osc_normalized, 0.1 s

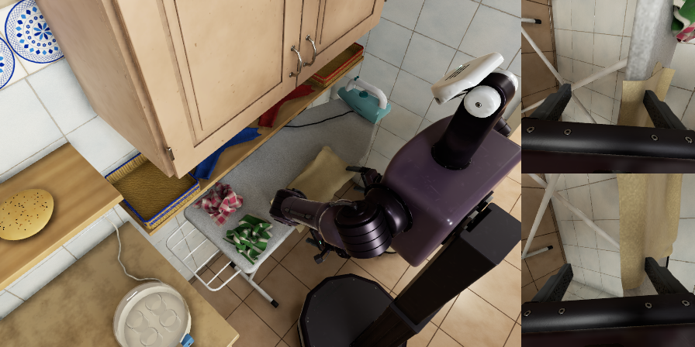R 388 -252 846, 83 12 -54, 54 8 84, 100. L 339 80 847, 83 12 -54, 54 8 84, 100. Base. Camera -73 606 2140, 46 -36 -81, -63 -78 -2

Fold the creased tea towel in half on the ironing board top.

[-0.001, -0.004, 0.026, 0.002, -0.003, 0.001, -0.55, 0.004, 0.000, 0.023, 0.000, 0.000, 0.000, -0.57, 0.000, 0.000, 0.000]
